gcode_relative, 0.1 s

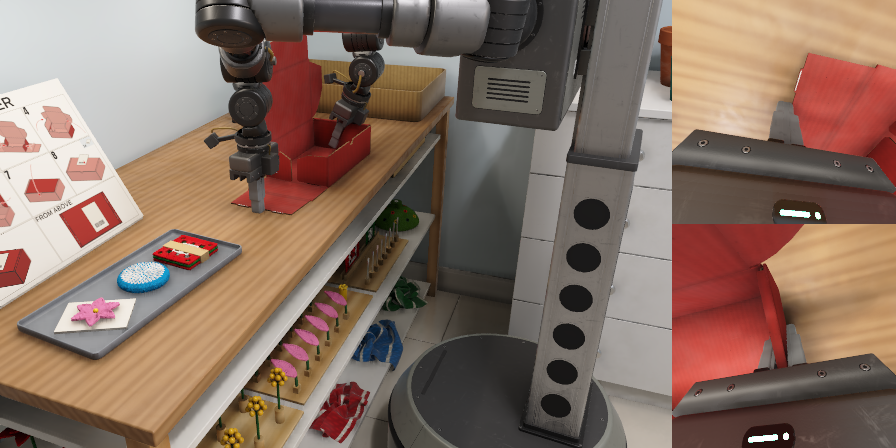R 512 -122 782, 40 0 -91, 2 -100 1, 9. L 489 281 772, 0 1 -100, 3 -100 -1, 0. Base. Camera -151 1228 1283, 40 -81 -44, -90 -44 -1

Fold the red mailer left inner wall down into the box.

T1 G91 G1 X0.0 Y0.0 Z0.0 A0.0 B0.0 C0.0 S7.6
T2 G91 G1 X0.1 Y-0.8 Z5.0
